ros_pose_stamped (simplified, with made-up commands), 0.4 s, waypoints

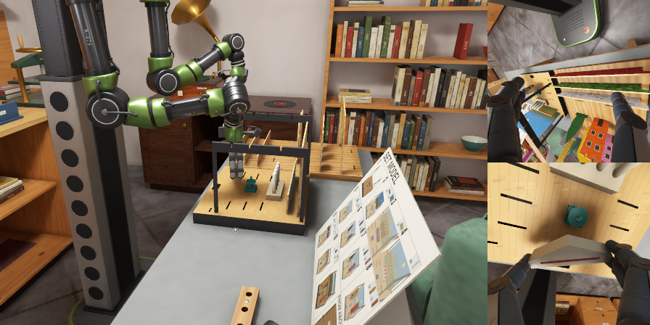R 413 -57 82, 3 -10 -99, 34 -93 11, 105, tips 0 -61 146, 12 62 147, -12 60 147. L 318 379 201, 0 -56 -83, 36 77 -53, 126, tips 0 75 146, 12 -74 147, -12 -75 147. Base. Camera 658 -1084 529, -19 91 -38, 98 20 0
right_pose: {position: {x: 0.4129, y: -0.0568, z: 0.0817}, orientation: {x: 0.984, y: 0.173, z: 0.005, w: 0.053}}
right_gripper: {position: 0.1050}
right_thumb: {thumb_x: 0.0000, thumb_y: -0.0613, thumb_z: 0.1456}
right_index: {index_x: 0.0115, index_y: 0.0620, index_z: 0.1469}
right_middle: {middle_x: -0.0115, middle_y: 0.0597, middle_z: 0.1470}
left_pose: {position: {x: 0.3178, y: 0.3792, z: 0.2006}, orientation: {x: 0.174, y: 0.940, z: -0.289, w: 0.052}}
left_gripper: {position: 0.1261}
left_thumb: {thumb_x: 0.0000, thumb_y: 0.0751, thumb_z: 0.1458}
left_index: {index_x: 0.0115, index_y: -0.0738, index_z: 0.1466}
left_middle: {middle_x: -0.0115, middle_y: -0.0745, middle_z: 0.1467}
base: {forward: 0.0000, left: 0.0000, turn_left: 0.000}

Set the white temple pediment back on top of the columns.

right_pose: {position: {x: 0.4612, y: -0.0587, z: 0.1031}, orientation: {x: 0.965, y: 0.107, z: 0.233, w: 0.062}}
right_gripper: {position: 0.0901}
right_thumb: {thumb_x: 0.0000, thumb_y: -0.0473, thumb_z: 0.1478}
right_index: {index_x: 0.0115, index_y: 0.0472, index_z: 0.1490}
right_middle: {middle_x: -0.0115, middle_y: 0.0490, middle_z: 0.1483}
left_pose: {position: {x: 0.3178, y: 0.3791, z: 0.2006}, orientation: {x: 0.174, y: 0.940, z: -0.289, w: 0.052}}
left_thumb: {thumb_x: 0.0000, thumb_y: 0.0752, thumb_z: 0.1458}
left_index: {index_x: 0.0115, index_y: -0.0739, index_z: 0.1466}
left_middle: {middle_x: -0.0115, middle_y: -0.0745, middle_z: 0.1468}
base: {forward: 0.0001, left: -0.0001, turn_left: 0.000}
